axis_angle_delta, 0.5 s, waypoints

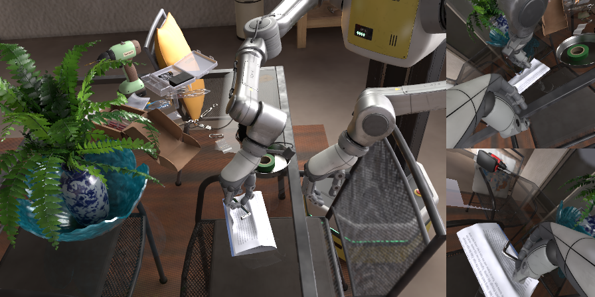R 804 66 764, 0 0 -100, 99 -16 0, 0, tips 18 42 123, 19 61 124, 7 48 68, -11 46 60. L 689 240 838, -10 8 -99, -77 63 13, 17, tips 16 -34 134, 25 -67 136, 7 -67 136, -11 -67 131. Camera 1313 649 1554, -50 -61 -61, -73 67 -8

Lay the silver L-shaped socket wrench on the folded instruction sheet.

right position: -0.2 -0.1 -3.3; rotation: 0.92 0.37 -0.12 0.1; thumb: 0.1 1.0 -0.4; index: 0.2 -0.9 -0.5; middle: 0.0 0.0 0.0; ring: 0.0 -0.1 0.0
left position: 0.0 0.0 0.0; gripper: 1.6; thumb: 0.0 0.0 0.0; index: 0.0 0.0 -0.1; middle: 0.0 0.0 -0.1; ring: 0.0 0.0 0.0
